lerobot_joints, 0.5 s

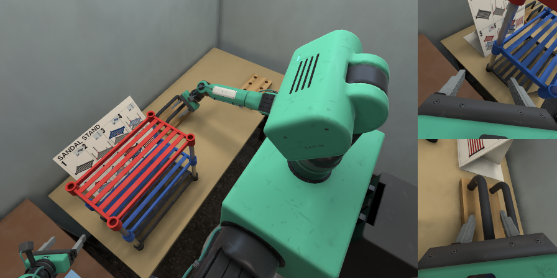R joints 33 34 -31 54 -85 50 -128, 736 -343 78, 51 60 -62, 77 1 64, 51. L joints 9 66 -19 99 -78 48 -52, 573 405 233, 46 -60 -65, -78 -62 1, 90. Torso joints 719. Base. Camera 83 291 1074, 33 -47 -82, -82 -57 0
{"right_j1.pos": 33.2, "right_j2.pos": 33.7, "right_j3.pos": -31.2, "right_j4.pos": 54.1, "right_j5.pos": -85.1, "right_j6.pos": 49.6, "right_j7.pos": -127.7, "right_grip.pos": 46, "left_j1.pos": 8.6, "left_j2.pos": 65.6, "left_j3.pos": -19.1, "left_j4.pos": 98.5, "left_j5.pos": -78.1, "left_j6.pos": 48.2, "left_j7.pos": -51.9, "left_grip.pos": 81, "t1.pos": 718.9, "forward.pos": 0.0, "left.pos": 0.0, "turn_left.pos": 0.0}

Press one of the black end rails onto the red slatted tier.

{"right_j1.pos": 33.1, "right_j2.pos": 33.8, "right_j3.pos": -31.3, "right_j4.pos": 54.4, "right_j5.pos": -85.3, "right_j6.pos": 49.5, "right_j7.pos": -127.5, "right_grip.pos": 0, "left_j1.pos": 8.6, "left_j2.pos": 65.6, "left_j3.pos": -19.1, "left_j4.pos": 98.5, "left_j5.pos": -78.1, "left_j6.pos": 48.2, "left_j7.pos": -51.9, "left_grip.pos": 81, "t1.pos": 718.9, "forward.pos": 0.0, "left.pos": 0.0, "turn_left.pos": 0.0}
